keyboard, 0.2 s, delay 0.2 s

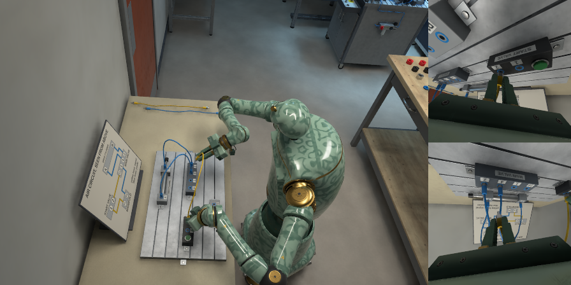R 27 1165 960, -81 52 -25, 38 15 -91, 11. L -3 1240 686, -45 81 38, -65 -1 -76, 11. Base. Camera 1324, 6 74 67, 100 -8 0

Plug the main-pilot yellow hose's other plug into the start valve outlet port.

R> x11 L> f8 x11
